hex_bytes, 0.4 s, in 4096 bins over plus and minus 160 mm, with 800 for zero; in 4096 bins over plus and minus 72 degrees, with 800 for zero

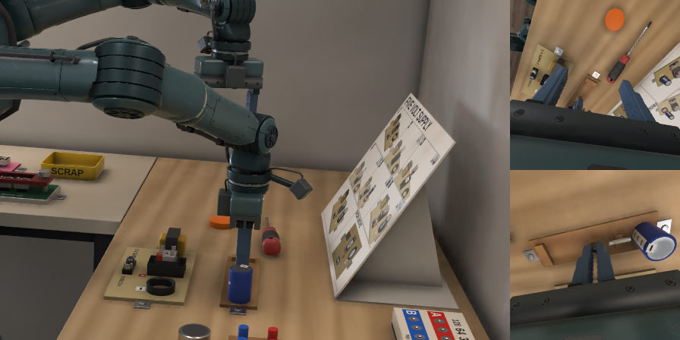R 16 488 1258, 0 100 0, -3 0 -100, 8. L -29 316 1448, -1 100 0, 95 0 31, 77. Base. Camera 1346, 2 26 97, 100 -7 0

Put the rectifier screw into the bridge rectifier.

7597F460A800800800F467C594891E7FC7FE3EE627800800800
